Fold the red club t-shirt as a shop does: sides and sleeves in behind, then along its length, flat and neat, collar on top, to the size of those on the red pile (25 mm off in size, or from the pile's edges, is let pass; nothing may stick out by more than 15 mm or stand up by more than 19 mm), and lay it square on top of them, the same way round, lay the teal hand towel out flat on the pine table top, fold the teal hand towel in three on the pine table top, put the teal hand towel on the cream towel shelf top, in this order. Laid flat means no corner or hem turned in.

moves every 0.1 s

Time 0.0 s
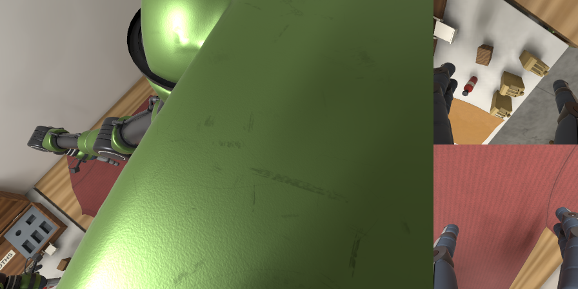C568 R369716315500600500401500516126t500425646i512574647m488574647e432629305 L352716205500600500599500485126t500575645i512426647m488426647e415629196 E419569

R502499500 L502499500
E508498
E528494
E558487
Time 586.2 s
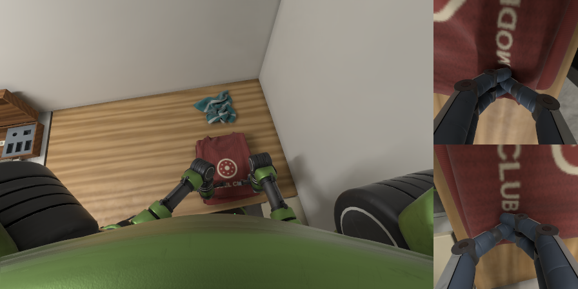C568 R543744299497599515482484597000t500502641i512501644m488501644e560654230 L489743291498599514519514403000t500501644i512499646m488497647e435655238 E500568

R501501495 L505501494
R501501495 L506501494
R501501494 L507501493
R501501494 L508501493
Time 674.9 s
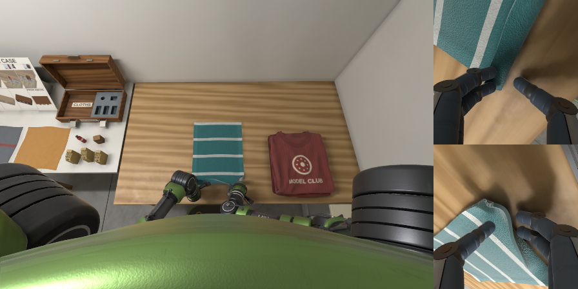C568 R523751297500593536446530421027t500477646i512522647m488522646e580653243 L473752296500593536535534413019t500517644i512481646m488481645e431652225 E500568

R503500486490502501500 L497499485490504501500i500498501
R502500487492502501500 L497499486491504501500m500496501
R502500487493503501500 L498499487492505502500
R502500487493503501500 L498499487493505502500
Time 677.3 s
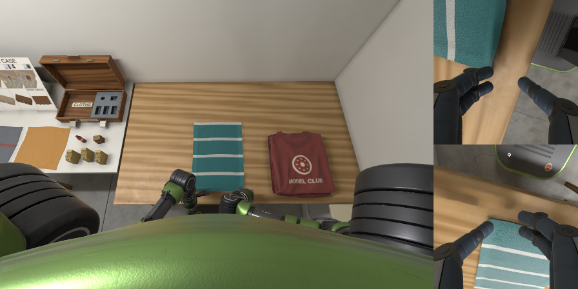C568 R528743284499598519405506468033t500475646i512524647m488525646e583651240 L471744283500598519515519403033t500525646i512475647m488476646e428651222 E500568

R502495500500522504500 L500494500501502501500
R502495500500522504500 L500495500501502500500
R502495500500522504500 L500495500501502500500
R501495500501521504500 L500495500500502500500
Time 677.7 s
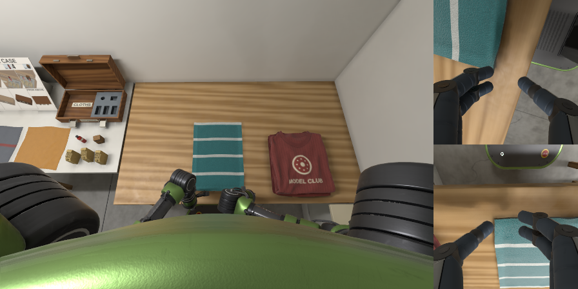C568 R529742284500598520400501495033t500475646i512524647m488525646e582652238 L471742283500598520513520403033t500525646i512475647m488476646e427650221 E500568

R502495500501521504500 L500495500500502501500
R502495500501522504500 L500495500500502501500
R502496500500522505500 L500495500501502501500
R501496501500522505500 L500496501501502500500
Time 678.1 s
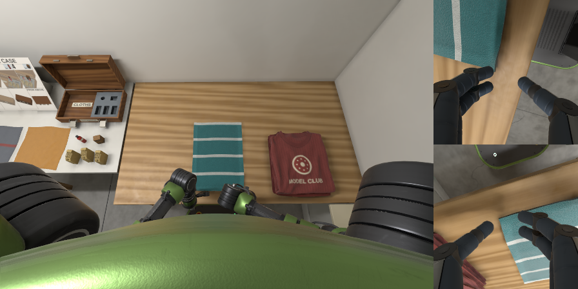C568 R529740284500598521402495521033t500475646i512524647m488525646e581652236 L471740283499598520510520403033t500525646i512475647m488476646e427650221 E500568

R502496501500521505500 L500496501501502500500
R502496501501521504500 L500496501
R502496501501521504500 L500496501501502501500
R501496501501522505500 L500496502
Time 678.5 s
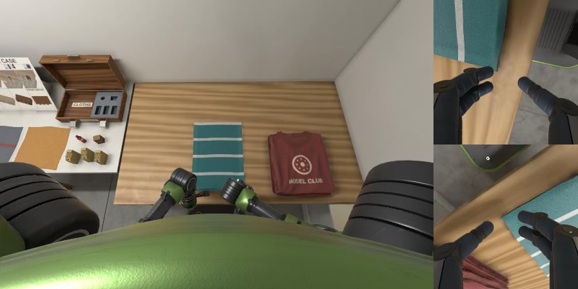C568 R530739285500598522412490546033t500475646i512524647m488525646e579652233 L471739284500598521508521403033t500525646i512475647m488476646e426650221 E500568

R501496501500522505500 L501496502501502500500
R501497502500522505500 L501496502500502500500
R501497502500521505500 L501497502
R501497502501521505500 L500497502501502501500
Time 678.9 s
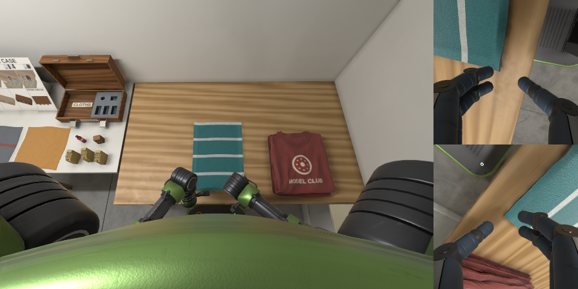C568 R530737285500598522428485567033t500475646i512524647m488525646e578651230 L471737285500598522505522403033t500525646i512475647m488476646e426650221 E500568

R501497502501521505500 L500497503
R502498502501521505500 L501497503
R502498503500521505500 L501498503500501500500
R501498503500521505500 L501498503501502500500
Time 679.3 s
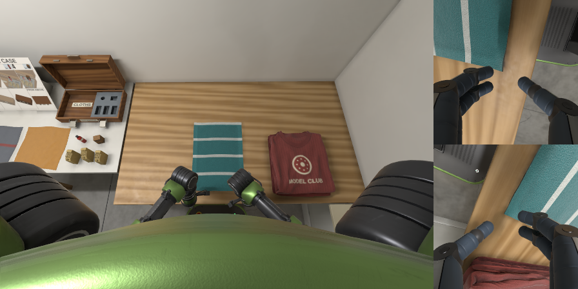C568 R531737286500597523446481582033t500475646i512524647m488525646e576651227 L471737286500597523504523403033t500525646i512475647m488476646e426650222 E500568

R500498503501521505500 L500498503
R500499503501521505500 L500498504
R501499503501521505500 L500499504500501501500
R501499504500522505500 L501499504
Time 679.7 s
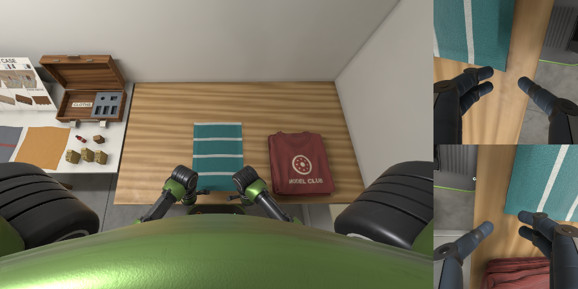C568 R531736287500597524473477594033t500475646i512524647m488525646e574651225 L472736287500597523502523403033t500525646i512475647m488476646e427650222 E500568

R501499505500521505500 L501499504501501500500
R500499504500518505500 L501499504501501500500
R500500503501513504500
R500500501501508502500
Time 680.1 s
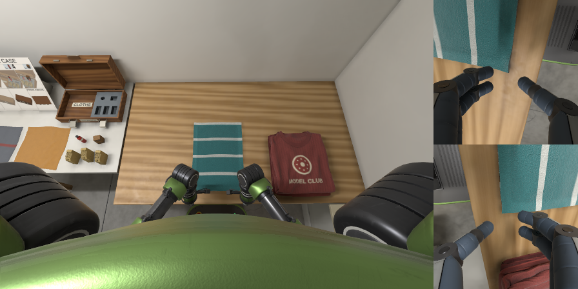C568 R531736289499597524496476597033t500475646i512524647m488525646e572650222 L472736289500597524501524403033t500525646i512475647m488476646e428651223 E500568

L500500500
hold
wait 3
R500500500
R499500501
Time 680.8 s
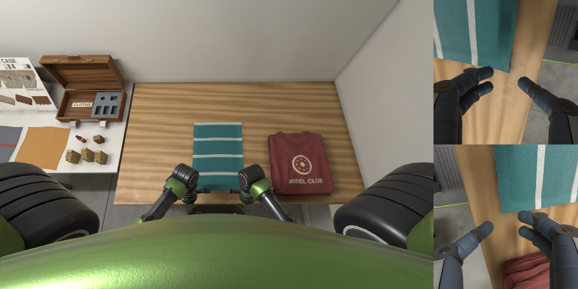C568 R531736289500597524500476597033t500475646i512524647m488525646e572650222 L472736289500597524501524403033t500525646i512475647m488476646e428651223 E500568

hold
hold
hold
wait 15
R500505501498500500500 L501504502499500500500
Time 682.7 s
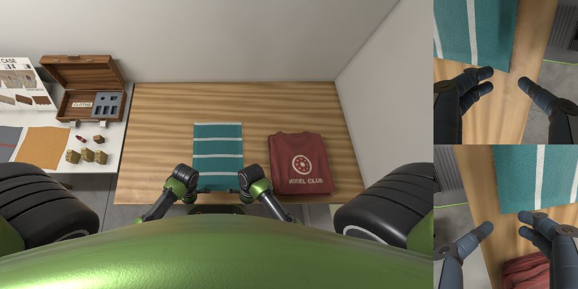C568 R531736289500597524500476597033t500475646i512524647m488525646e572650222 L472736289500597524501524403033t500525646i512475647m488476646e428651223 E500568

R499510504496500500500 L501510504497500500500
R498517507494500500500 L501517508494500500500
R498522509493500500500 L501522510492500500500
R498526510492500500500 L501525511491500500500
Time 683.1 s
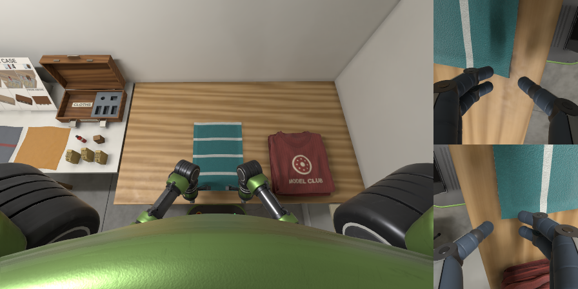C568 R530742292500598517500483598033t500475646i512525647m488525646e568652227 L472742291500599517501517401033t500525646i512475647m488476646e432653228 E500568

R498526510491500500500 L501526510492500500500
R498524508493500500500 L500524508493500500500
R499520505495500500500 L500521506495500500500
R499515502497500500500 L500516503497500500500
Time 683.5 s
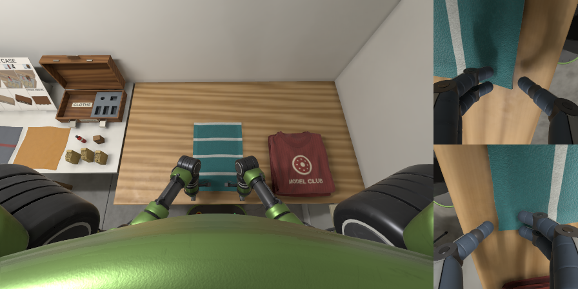C568 R530751294500600509500491600033t500475646i512525647m488525646e562655235 L472750294500600509501509400033t500525646i512475647m488476646e438655236 E500568

R500511501498500500500 L500511501498500500500
R500508501 L500508500
R500507500499500500500 L500507500499500500500
R500506500 L500506500
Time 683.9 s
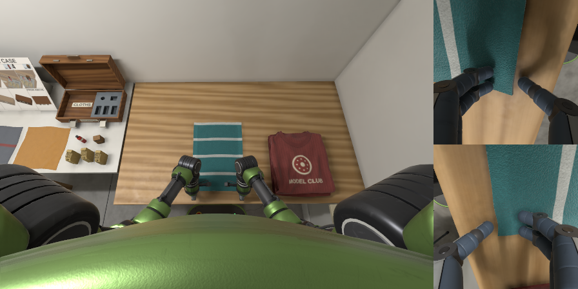C568 R530754294500600507500493600033t500475646i512525647m488525646e560655239 L472754294500600507501507400033t500525646i512475647m488476646e440656239 E500568

R500505500 L500504501
L500502500
hold
hold
R500503501501500500500t500504500i500495500m500495500 L500501501501500500500t500495500i500505500m500505500
